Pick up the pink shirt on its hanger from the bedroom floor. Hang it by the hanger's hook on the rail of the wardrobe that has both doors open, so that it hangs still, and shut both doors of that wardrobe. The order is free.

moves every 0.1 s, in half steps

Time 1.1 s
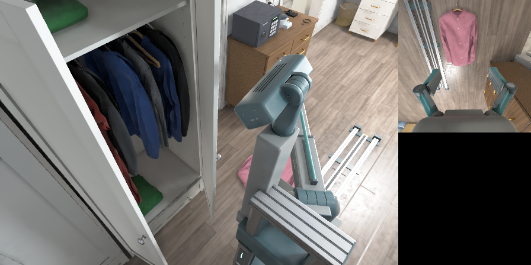C550 R626810575500600500428500569096e623752550

hold
R503500500
R507500500 B499500501
R513500500500502500500 B499500503
R520500500 B498500505
R527500502500504500500 B497500506
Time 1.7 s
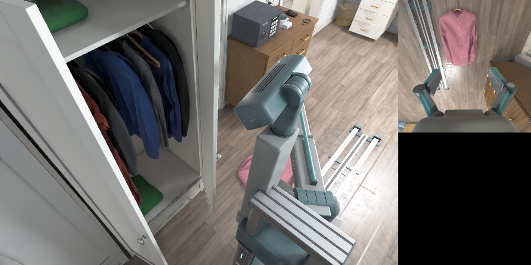C550 R626810575500600500428500569096e623752550

R534500502 B496500508
R540498500500504500500 B495500509
R546500501500504500500 B495500511
R556500502500506500500 B494500512
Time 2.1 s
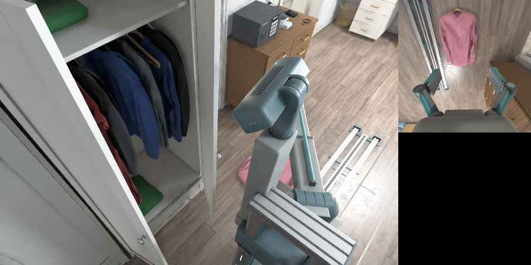C550 R625809574500600500428500569096e622752550

R561500503500506500500 B494500513
R568500504500508500500 B493501514
R572500502500508500500 B492501516
R579500503500508500500 B492500517
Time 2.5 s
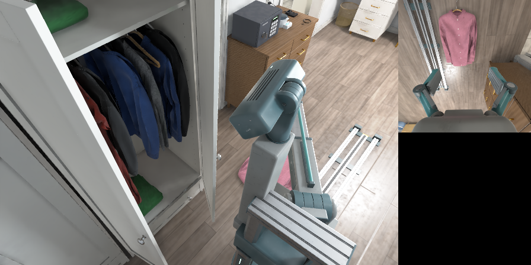C550 R625810575500600500428500569096e622752550

R585500499500508500500 B491500518
R593500501500510500500 B491501519
R595502503500510500500 B490502520
R602500503500510500500 B490502522
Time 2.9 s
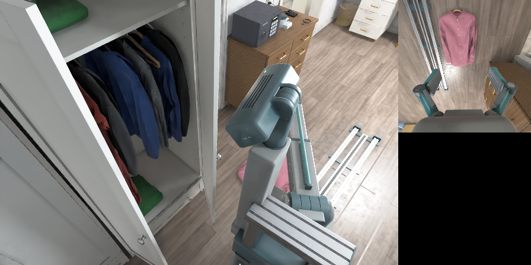C550 R625810575499600500428500569096e621752550

R607498501500510500500 B489501522
R610498501499512498500 B488501523
R614498501501512497500 B488502524
R615500502501512497500 B488503525
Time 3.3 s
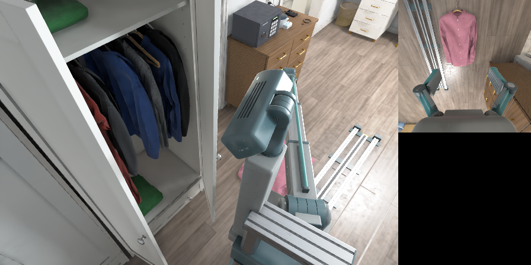C550 R624809574500600500427500569096e621751550

R621502501500512500500 B488503525
R625502499500512500500 B488502525
R626500498500514500500 B487502525
R629500497500514500500 B487504526
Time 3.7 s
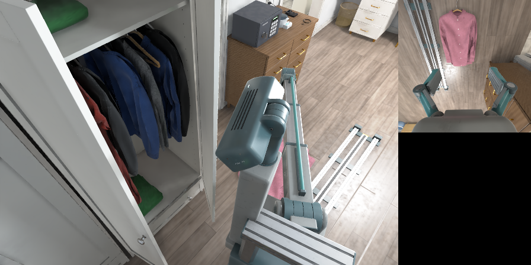C550 R625810574500600500427500569096e620752550

R629500500500514500500 B487504526
R628500498500512500500 B487503526
R635500496500512500500 B488504526
R632500496500512500500 B488505526
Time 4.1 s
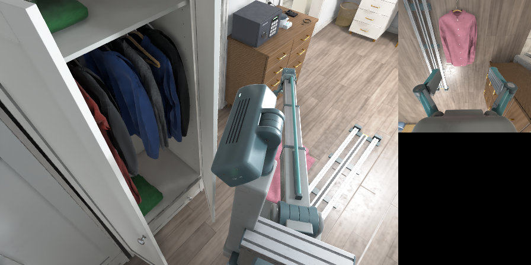C550 R625809574499600500428500569096e620752550

R628502499499512498500 B488504526
R630500497499514498500 B487504526
R631498495500514500500 B488505526
R627500496500512500500 B489506525
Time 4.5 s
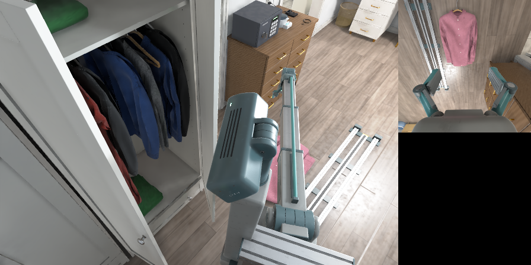C550 R625810574500600500428500569096e620752550

R624500495500512500500 B489505524
R623500493502512500500 B489505524
R619498492502512500500 B489505523
R611500496500510498500 B490505522
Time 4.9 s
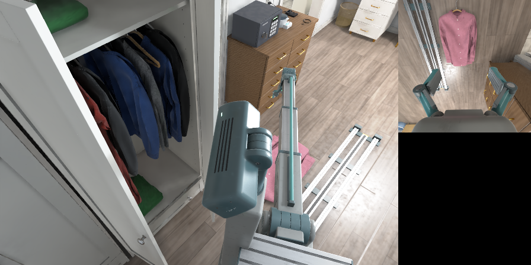C550 R625809574500600500428499569096e620752550

R611500496500510498500 B491505521
R608500494500510500500 B492505521
R602502494500510500500 B492505520
R598500494500510500500 B492505519
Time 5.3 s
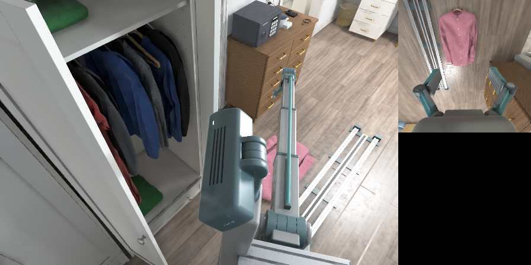C550 R625810575500600500428500569096e620752550

R592500494500508500500 B492504517
R584500496500508500500 B493504516
R580500496500508500500 B494504515
R570500497500508500500 B495504514
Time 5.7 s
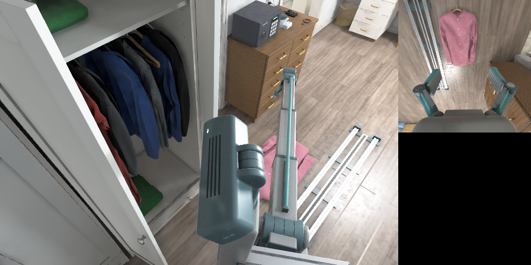C550 R626809575500600500428500569096e620752550

R564500494500506500500 B495503512
R558500495500506500500 B495503510
R552500496 B496503509
R544500499500504498500 B497502508
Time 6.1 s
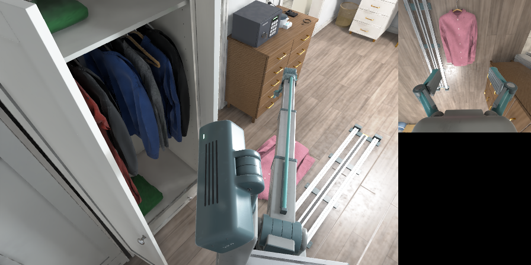C550 R627809574500600500428500570096e620752550

R536500499 B498501507
R530500497500502500500 B498502505
R518500500500502500500 B499501503
hold
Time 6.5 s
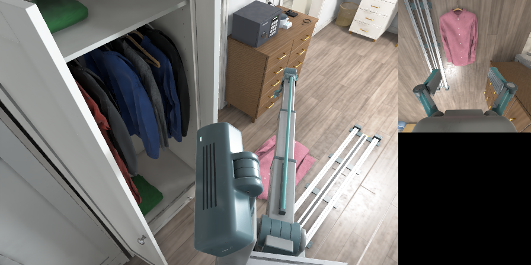C550 R627810574500600500428500569096e621752550

R506500498
R504502500
hold
hold
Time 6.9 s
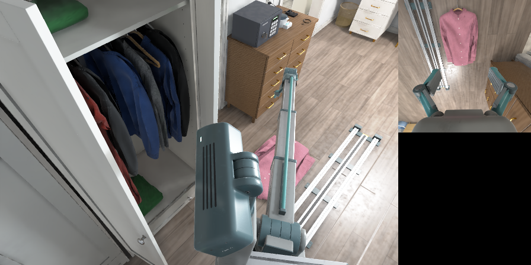C550 R628809574500600500428500570096e621752550

hold
hold
hold
R500502500
R500512500e500512500
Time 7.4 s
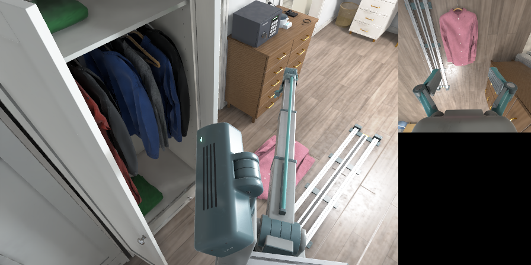C550 R628810574500600500428500570096e622752550

R500526500e500526500
R500540500e500540500
R500552500e500552500
R500564500e500564500
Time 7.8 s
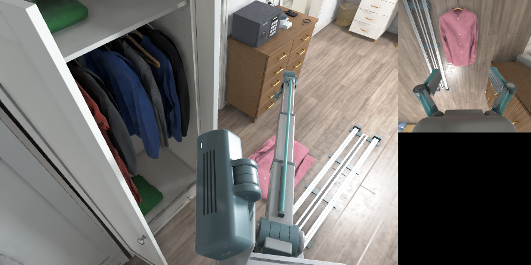C550 R628817574500600500428500570096e622757550

R500566500e500566500
R500566500e502566498
R500562500e500562500
R500558500e500560500
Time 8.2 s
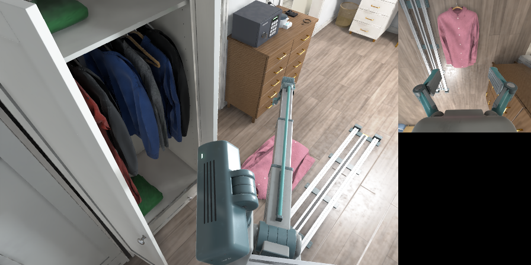C550 R628828574500600500428500570096e622769550

R500560500e500560500
R500556500e500556500
R500554500e500556500
R500554500e500554500
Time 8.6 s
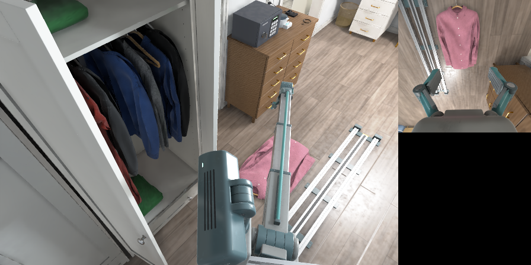C550 R628837574500600500428500570096e622778550

R500554500e500554500
R500552500e500552500
R500552500e500552500
R500548500e500550500
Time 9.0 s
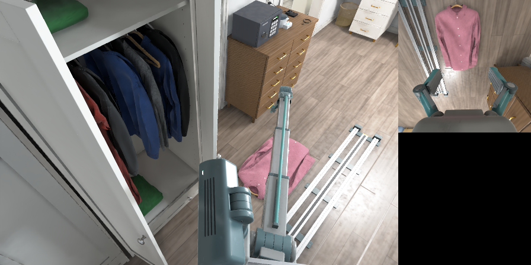C550 R628846574500600500428500570096e622787550

R500542500e500544500
R500530500
hold
hold
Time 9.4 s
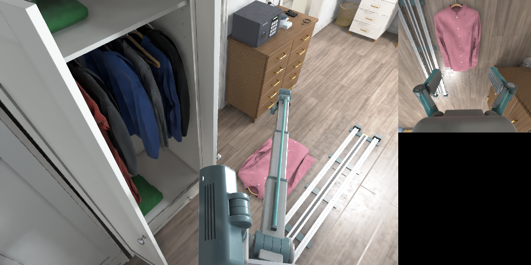C550 R628851574500600500428500570096e622793550

hold
R492532486500500500495
R484560472502500498488
R474594454
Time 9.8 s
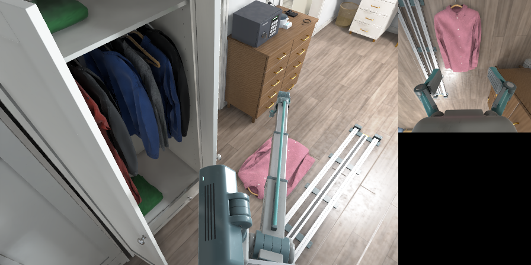C550 R627857572501600500428500570090e621797548

R467610446502500498482
R465622440502500498500
R463624440502500498493
R463624440502500498500
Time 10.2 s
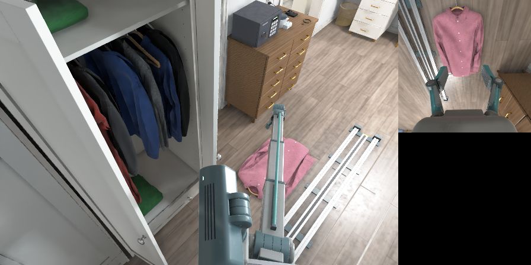C550 R621877562502600502428500570069e615814539

R463624440502500498490
R465624440502500498500
R465624438502500498490
R465624438502498498500
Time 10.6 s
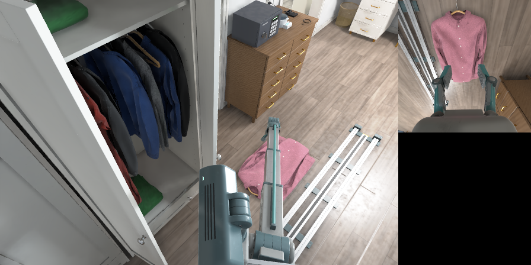C550 R615898552503600503428500570054e609832528

R463624438502498498491
R463624440502498498500
R463624440504500498491
R463624440
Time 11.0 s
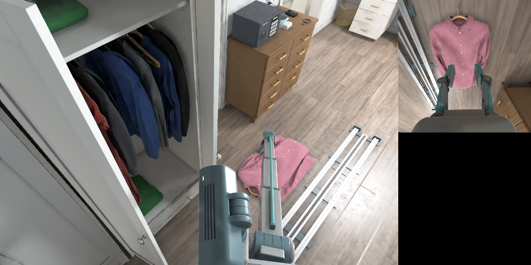C550 R609918542504600504428500569040e602851518

R463624438502500498492
R465622440502500498500
R465622440
R465622440502500498500
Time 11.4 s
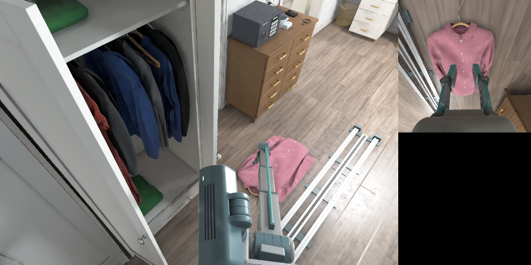C550 R603939532505600506428500569034e596869508

R463624440502500498500
R463624438502498498500
R463624438502498498500
R463624438502500498500
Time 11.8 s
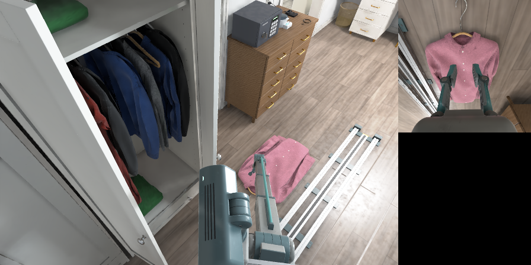C550 R597960521507600507427500569034e590888498

R463624440502500498500
R463624440502500498500
R465620440502498498500
R469606446
